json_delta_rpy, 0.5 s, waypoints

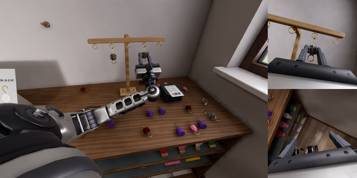R 376 -240 931, 34 0 -94, -1 -100 0, 110. L 537 370 1082, 56 66 50, 77 -64 0, 31. Base. Head 41 35. Camera 106 58 1247, 61 54 -57, 66 -75 0

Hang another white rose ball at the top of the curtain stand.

{"right": {"rotation": {"roll": 0.0, "pitch": 0.0, "yaw": 0.5}}, "left": {"position": {"x": -0.3, "y": 0.0, "z": 0.0}, "rotation": {"roll": -0.5, "pitch": 0.3, "yaw": -0.1}, "grip": 0.47}, "head": {"pan": -0.5, "tilt": 0.0}}
